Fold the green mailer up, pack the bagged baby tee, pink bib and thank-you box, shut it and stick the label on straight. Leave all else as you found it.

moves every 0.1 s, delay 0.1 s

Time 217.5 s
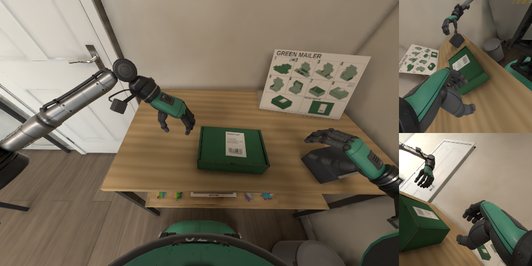C551 R590589310449562560461421547048t515515624i521578625m504578626r487579621l472581609e602577192 L483589328500600500400500509058t515490624i521416626m504416625r488416621l473414609e398560280 E501545

R499488497 L495493499
R499488497 L495492499
R500489497 L496493498
L498496499
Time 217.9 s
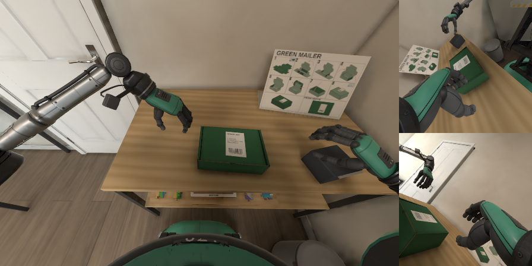C551 R589584309449562560461421547049t515515624i521579625m504579626r487579621l472581609e602576191 L481585327500600500400500509059t515490624i521416626m504416625r488416621l473414609e397559280 E501545

R500498499
hold
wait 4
R501499500
hold
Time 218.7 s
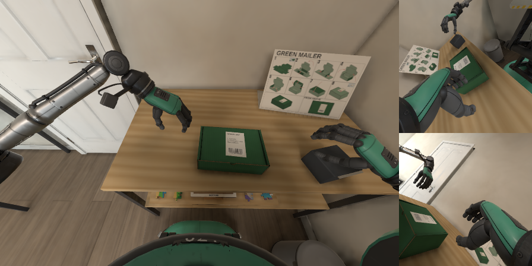C551 R589584309449561560461421547049t515515624i521579625m504579626r487579621l472581609e602576190 L481585327500600500400500509059t515490624i521416626m504416625r488416621l473414609e397559280 E501545

hold
hold
hold
hold
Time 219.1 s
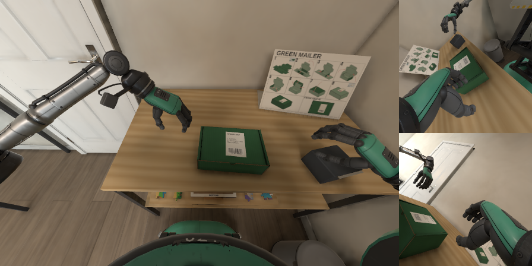C551 R590583309449561560461421547049t515515624i521579625m504579626r487579621l472581609e602576190 L481585327500600500400500509059t515490624i521416626m504416625r488416621l473414609e397559280 E501545

hold
hold
hold
hold
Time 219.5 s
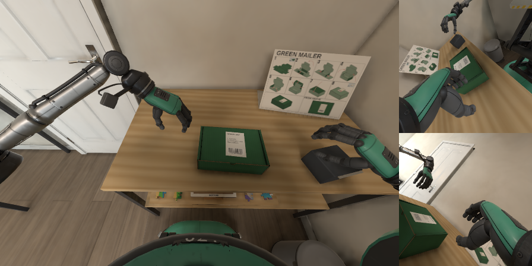C551 R590583309449561560461421547049t515515624i521579625m504579626r487579621l472581609e602576190 L481585327500600500400500509059t515490624i521416626m504416625r488416621l473414609e397559280 E501545

done
